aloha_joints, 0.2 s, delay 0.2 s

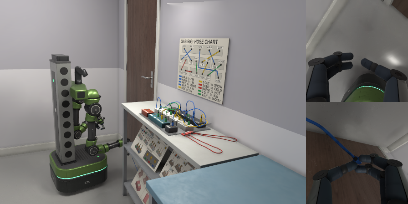R joints -1 -9 105 -6 -55 -99, 534 -143 213, 42 57 -71, -52 79 32, 0, tips 0 -8 128, 12 12 131, -12 1 127. L joints 26 -14 140 27 -109 100, 358 341 343, 11 33 -94, 48 -84 -24, 16, tips 0 17 130, 12 -16 131, -12 -16 130. Torso joints 29. Base. Camera -596 -2132 1334, 55 80 -24, 83 -55 3
[0.450, -0.247, 2.449, 0.474, -1.908, 1.749, 0.13, 0.000, 0.017, 0.130, 0.012, -0.016, 0.131, -0.012, -0.016, 0.130, -0.024, -0.160, 1.838, -0.112, -0.958, -1.723, 0.00, 0.000, -0.008, 0.128, 0.012, 0.012, 0.131, -0.012, 0.001, 0.127, 0.029, 0.000, 0.000, 0.000]

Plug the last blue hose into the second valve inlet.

[0.449, -0.247, 2.449, 0.474, -1.908, 1.749, 0.13, 0.000, 0.018, 0.130, 0.012, -0.016, 0.131, -0.012, -0.015, 0.131, -0.002, -0.214, 2.114, -0.018, -1.143, -1.816, 0.00, 0.000, -0.002, 0.124, 0.012, -0.001, 0.123, -0.012, 0.000, 0.126, 0.029, 0.000, 0.000, 0.000]
